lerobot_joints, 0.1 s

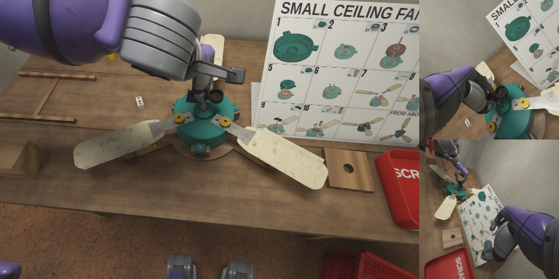R joints 96 104 -45 107 123 -80 -33, 364 -416 323, 0 -1 -100, 74 67 0, 16, tips 17 25 106, 17 69 108, 6 44 74, -10 40 66. L joints 133 35 -113 132 50 -76 100, 449 51 147, 3 2 -100, -99 10 -2, 13, tips 15 -33 124, 24 -62 125, 7 -60 125, -10 -44 56. Torso joints 409. Base. Head 6 61. Camera 158 6 471, 48 5 -88, 10 -100 0
{"right_j1.pos": 96.0, "right_j2.pos": 103.7, "right_j3.pos": -45.3, "right_j4.pos": 106.5, "right_j5.pos": 122.5, "right_j6.pos": -79.7, "right_j7.pos": -33.4, "right_grip.pos": 16, "right_thumb_x.pos": 16.7, "right_thumb_y.pos": 25.3, "right_thumb_z.pos": 106.2, "right_index_x.pos": 17.3, "right_index_y.pos": 68.7, "right_index_z.pos": 107.9, "right_middle_x.pos": 6.3, "right_middle_y.pos": 43.5, "right_middle_z.pos": 74.0, "right_ring_x.pos": -9.9, "right_ring_y.pos": 40.5, "right_ring_z.pos": 66.0, "left_j1.pos": 132.9, "left_j2.pos": 34.7, "left_j3.pos": -112.6, "left_j4.pos": 131.9, "left_j5.pos": 50.3, "left_j6.pos": -75.8, "left_j7.pos": 100.2, "left_grip.pos": 14, "left_thumb_x.pos": 15.2, "left_thumb_y.pos": -32.7, "left_thumb_z.pos": 123.8, "left_index_x.pos": 23.7, "left_index_y.pos": -61.9, "left_index_z.pos": 125.2, "left_middle_x.pos": 6.6, "left_middle_y.pos": -60.4, "left_middle_z.pos": 125.0, "left_ring_x.pos": -10.2, "left_ring_y.pos": -43.5, "left_ring_z.pos": 55.7, "t1.pos": 409.5, "forward.pos": 0.0, "left.pos": 0.0, "turn_left.pos": 0.0, "pan.pos": 5.6, "tilt.pos": 61.3}

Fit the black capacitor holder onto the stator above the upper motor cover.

{"right_j1.pos": 96.2, "right_j2.pos": 103.5, "right_j3.pos": -44.6, "right_j4.pos": 106.3, "right_j5.pos": 122.6, "right_j6.pos": -80.3, "right_j7.pos": -33.1, "right_grip.pos": 17, "right_thumb_x.pos": 16.6, "right_thumb_y.pos": 25.3, "right_thumb_z.pos": 106.1, "right_index_x.pos": 17.3, "right_index_y.pos": 68.6, "right_index_z.pos": 107.9, "right_middle_x.pos": 6.3, "right_middle_y.pos": 43.1, "right_middle_z.pos": 73.6, "right_ring_x.pos": -9.9, "right_ring_y.pos": 40.5, "right_ring_z.pos": 66.1, "left_j1.pos": 131.5, "left_j2.pos": 33.8, "left_j3.pos": -115.2, "left_j4.pos": 131.5, "left_j5.pos": 46.7, "left_j6.pos": -74.9, "left_j7.pos": 102.4, "left_grip.pos": 0, "left_thumb_x.pos": 16.2, "left_thumb_y.pos": -44.7, "left_thumb_z.pos": 120.8, "left_index_x.pos": 22.9, "left_index_y.pos": -54.0, "left_index_z.pos": 123.2, "left_middle_x.pos": 6.4, "left_middle_y.pos": -56.4, "left_middle_z.pos": 123.5, "left_ring_x.pos": -10.2, "left_ring_y.pos": -43.6, "left_ring_z.pos": 55.8, "t1.pos": 406.5, "forward.pos": -0.2, "left.pos": 0.1, "turn_left.pos": 0.0, "pan.pos": 5.6, "tilt.pos": 61.3}
